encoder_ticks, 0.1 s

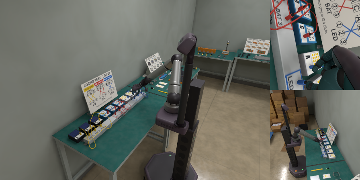R joints 69 44 50 112 2 6 -87, 536 -168 123, 26 -28 -92, 77 64 2, 13, tips 15 27 124, 15 66 125, 6 44 74, -10 40 67, -21 39 60. Torso joints 687. Base. Camera -325 1212 1040, 47 -75 -47, -85 -53 0
2830,2545,2617,3317,2075,2116,1060,13,15,27,124,15,66,125,6,44,74,-10,40,67,-21,39,60,687,0,0,2048

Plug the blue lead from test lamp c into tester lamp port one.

2878,2440,2672,3309,2134,2214,1069,13,15,27,124,15,67,125,6,43,74,-10,40,67,-20,39,59,687,0,0,2048
